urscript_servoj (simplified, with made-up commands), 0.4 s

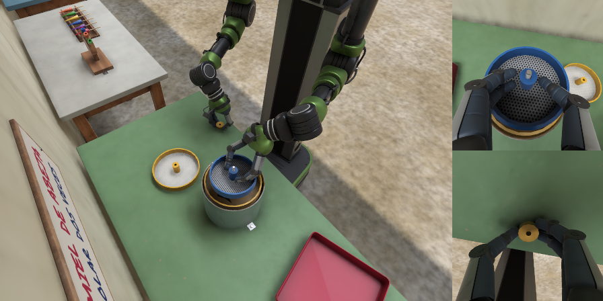R joints -16 -16 101 40 -79 94, 333 -74 17, 0 0 -100, 11 -99 0, 26, tips 0 -23 146, 12 21 147, -12 21 146. L joints 10 -9 111 54 -78 53, 555 186 195, 74 -11 -66, -14 -99 0, 36, tips 0 27 146, 12 -26 147, -12 -26 147. Torso joints 699. Base. Camera 872 429 840, -45 -39 -81, -66 75 0
right: servoj([-0.2851, -0.2781, 1.7572, 0.7014, -1.3864, 1.6463])
right: rq_move(201)
right: set_thumb([0.000, -0.023, 0.146])
right: set_index([0.012, 0.021, 0.147])
right: set_middle([-0.012, 0.021, 0.146])
left: servoj([0.1804, -0.1484, 1.9449, 0.9437, -1.3533, 0.9232])
left: rq_move(182)
left: set_thumb([0.000, 0.027, 0.146])
left: set_index([0.012, -0.026, 0.147])
left: set_middle([-0.012, -0.026, 0.147])
set_torso([0.699])
set_base([0.000, 0.000, 0.0000])

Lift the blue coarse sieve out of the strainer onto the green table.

right: servoj([-0.2269, -0.2881, 1.7875, 0.7265, -1.4089, 1.5927])
right: rq_move(236)
right: set_thumb([0.000, -0.008, 0.141])
right: set_index([0.012, 0.010, 0.144])
right: set_middle([-0.012, 0.013, 0.144])
left: rq_move(181)
left: set_index([0.012, -0.027, 0.147])
left: set_middle([-0.012, -0.027, 0.147])
set_base([0.000, 0.000, -0.0003])
